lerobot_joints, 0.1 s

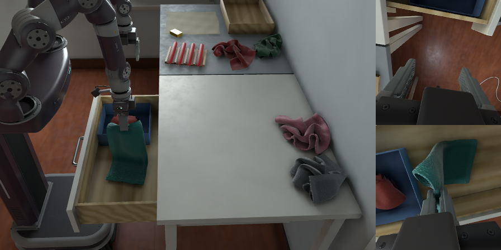R joints -28 42 8 123 -29 12 56, 342 -64 165, 0 -11 -99, 0 -99 11, 10. L joints 21 14 28 119 0 19 -112, 329 290 235, -2 -1 -100, -100 2 2, 80. Torso joints 678. Base. Camera 507 -994 1015, 5 74 -67, 100 -5 2
{"right_j1.pos": -27.9, "right_j2.pos": 41.6, "right_j3.pos": 8.5, "right_j4.pos": 122.6, "right_j5.pos": -28.5, "right_j6.pos": 11.7, "right_j7.pos": 56.1, "right_grip.pos": 11, "left_j1.pos": 20.7, "left_j2.pos": 14.1, "left_j3.pos": 28.4, "left_j4.pos": 119.2, "left_j5.pos": 0.4, "left_j6.pos": 19.3, "left_j7.pos": -112.0, "left_grip.pos": 85, "t1.pos": 677.6, "forward.pos": 0.0, "left.pos": 0.0, "turn_left.pos": 0.0}

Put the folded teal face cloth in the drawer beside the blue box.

{"right_j1.pos": -29.2, "right_j2.pos": 43.8, "right_j3.pos": 8.3, "right_j4.pos": 121.4, "right_j5.pos": -25.8, "right_j6.pos": 9.7, "right_j7.pos": 54.9, "right_grip.pos": 7, "left_j1.pos": 20.7, "left_j2.pos": 14.1, "left_j3.pos": 28.4, "left_j4.pos": 119.2, "left_j5.pos": 0.4, "left_j6.pos": 19.3, "left_j7.pos": -112.1, "left_grip.pos": 85, "t1.pos": 677.6, "forward.pos": -0.2, "left.pos": 0.0, "turn_left.pos": 0.0}
